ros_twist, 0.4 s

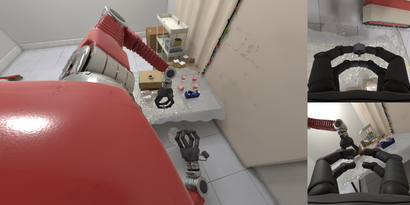R 425 232 164, 20 97 16, 85 -9 -51, 15, tips 18 -16 131, 18 15 131, -18 15 130, -18 -15 130. L 364 433 112, -19 -36 -91, -98 1 20, 21, tips 18 19 130, 18 -18 131, -18 -6 126, -18 6 127. Camera 207 71 696, 15 57 -81, 97 -25 0

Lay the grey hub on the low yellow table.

right_twist: {linear: {x: 0.000, y: 0.000, z: 0.000}, angular: {x: 0.00, y: 0.00, z: 0.00}}
right_gripper: {position: 0.015}
right_thumb: {thumb_x: 0.000, thumb_y: 0.000, thumb_z: 0.000}
right_index: {index_x: 0.000, index_y: 0.000, index_z: 0.000}
right_middle: {middle_x: 0.000, middle_y: 0.000, middle_z: 0.000}
right_ring: {ring_x: 0.000, ring_y: 0.000, ring_z: 0.000}
left_twist: {linear: {x: -0.108, y: 0.139, z: -0.091}, angular: {x: 0.53, y: -0.35, z: -0.02}}
left_gripper: {position: 0.006}
left_thumb: {thumb_x: 0.000, thumb_y: 0.000, thumb_z: 0.000}
left_index: {index_x: 0.000, index_y: 0.000, index_z: 0.000}
left_middle: {middle_x: 0.000, middle_y: 0.000, middle_z: 0.000}
left_ring: {ring_x: 0.000, ring_y: 0.000, ring_z: 0.000}
